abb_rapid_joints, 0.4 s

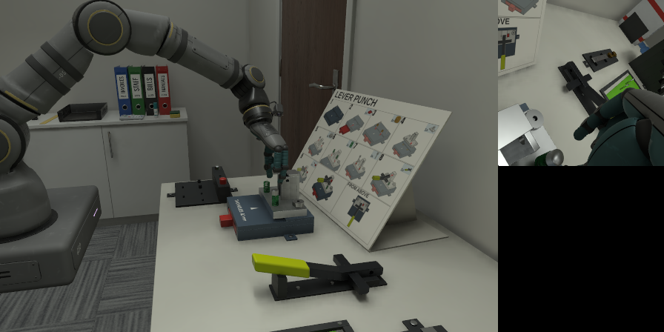R joints -14 40 5 77 136 -72 -70, 562 41 121, -1 -2 -100, 25 -97 2, 19, tips 13 17 105, 13 62 105, 6 36 62. Torso joints 501. Base. Camera 365 -678 385, 18 93 -31, 98 -20 -1
MoveAbsJ [-13.8,40.4,5.0,76.9,136.4,-72.2,-69.6], vmax, fine, tool0;
g_MoveTo 19.2;
Set_thumb [13.0,17.1,104.7];
Set_index [13.0,61.6,105.3];
Set_middle [5.6,36.2,61.9];
Set_torso [501.1];
Set_base [0.0,0.0,0.0];

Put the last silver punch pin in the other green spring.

MoveAbsJ [-21.1,36.8,9.9,78.4,135.3,-76.1,-68.9], vmax, fine, tool0;
g_MoveTo 19.4;
Set_thumb [13.3,16.9,104.6];
Set_middle [5.6,36.2,62.1];
